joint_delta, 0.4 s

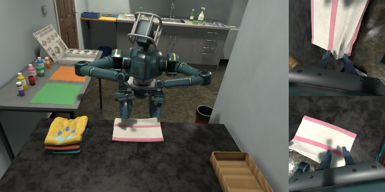R joints 97 39 -89 107 -102 77 32, 517 -112 863, 41 14 -90, 58 -80 14, 35. L joints 97 34 -104 126 -124 81 7, 439 94 787, 53 0 -85, -85 0 -53, 40. Torso joints 219. Base. Camera 1429 -74 1540, -85 6 -52, 2 100 8

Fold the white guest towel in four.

R497393503398496528627506 L512501508536497526525504
